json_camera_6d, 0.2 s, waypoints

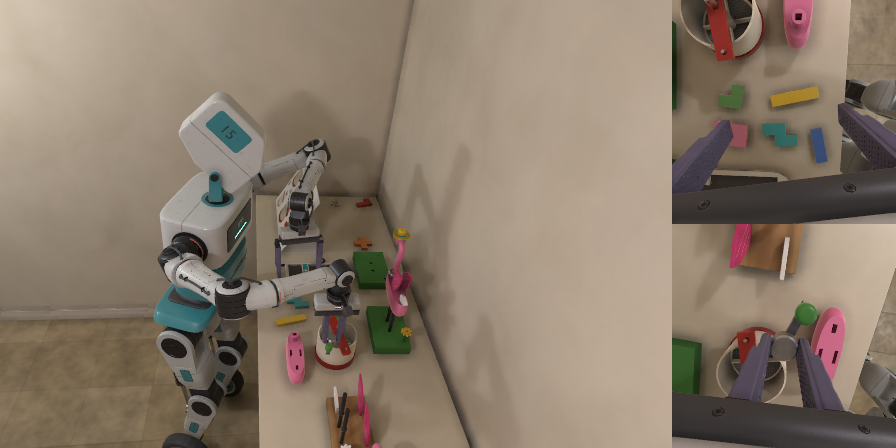R -13 345 1503, -11 82 57, -98 -1 -18, 31. L -128 164 1709, -4 92 40, -95 9 -30, 128. Base. Camera 1343, 11 -81 -57
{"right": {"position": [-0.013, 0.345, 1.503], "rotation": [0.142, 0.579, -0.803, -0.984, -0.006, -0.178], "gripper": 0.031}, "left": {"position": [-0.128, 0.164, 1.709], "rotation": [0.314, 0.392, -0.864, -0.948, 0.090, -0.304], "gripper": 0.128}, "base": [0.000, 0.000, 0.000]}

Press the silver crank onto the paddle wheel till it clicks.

{"right": {"position": [0.001, 0.317, 1.547], "rotation": [0.399, 0.559, -0.727, -0.910, 0.149, -0.386], "gripper": 0.000}, "left": {"position": [-0.128, 0.164, 1.709], "rotation": [0.314, 0.392, -0.865, -0.948, 0.090, -0.304], "gripper": 0.128}, "base": [0.000, 0.000, 0.000]}
